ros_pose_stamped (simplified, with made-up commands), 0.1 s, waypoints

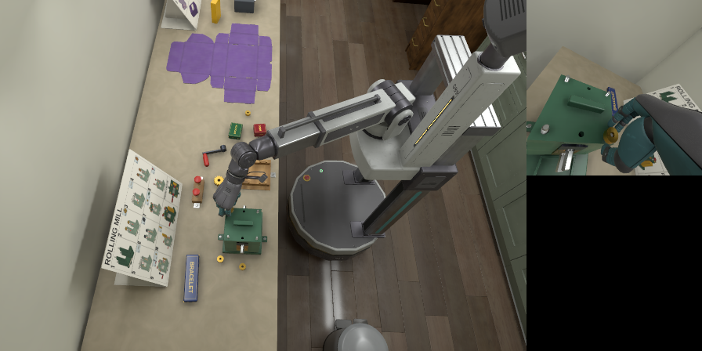R 651 373 179, 0 -2 -100, 51 86 -2, 29, tips 15 25 122, 24 70 123, 6 70 123, -9 31 77, -18 32 67. Base. Camera 623 869 1370, -7 -47 -88, -100 3 6
pose: {position: {x: 0.6514, y: 0.3734, z: 0.1790}, orientation: {x: 0.266, y: 0.964, z: -0.009, w: 0.002}}
gripper: {position: 0.0294}
thumb: {thumb_x: 0.0149, thumb_y: 0.0253, thumb_z: 0.1220}
index: {index_x: 0.0236, index_y: 0.0698, index_z: 0.1229}
middle: {middle_x: 0.0062, middle_y: 0.0696, middle_z: 0.1228}
ring: {ring_x: -0.0088, ring_y: 0.0310, ring_z: 0.0769}
little: {little_x: -0.0182, little_y: 0.0317, little_z: 0.0675}
base: {forward: 0.0000, left: 0.0000, turn_left: 0.000}

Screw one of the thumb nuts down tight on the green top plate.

pose: {position: {x: 0.6524, y: 0.3739, z: 0.1793}, orientation: {x: -0.031, y: 1.000, z: -0.004, w: 0.001}}
gripper: {position: 0.0188}
thumb: {thumb_x: 0.0150, thumb_y: 0.0314, thumb_z: 0.1221}
index: {index_x: 0.0236, index_y: 0.0646, index_z: 0.1229}
middle: {middle_x: 0.0062, middle_y: 0.0646, middle_z: 0.1228}
ring: {ring_x: -0.0087, ring_y: 0.0312, ring_z: 0.0776}
little: {little_x: -0.0180, little_y: 0.0325, little_z: 0.0704}
base: {forward: -0.0001, left: 0.0006, turn_left: 0.000}
